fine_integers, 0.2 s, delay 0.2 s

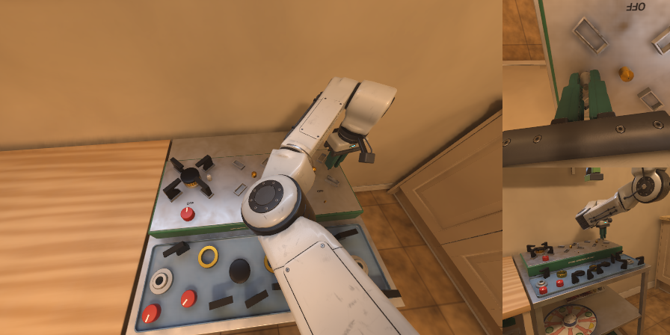R 896 2 887, 0 0 -100, -43 90 0, 13. Base. Head 10 54. Camera 514 208 1329, 58 10 -81, 17 -98 0
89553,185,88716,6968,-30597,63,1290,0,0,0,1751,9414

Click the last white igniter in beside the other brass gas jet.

89471,260,87626,6972,-30593,59,0,1,0,1,1747,9412
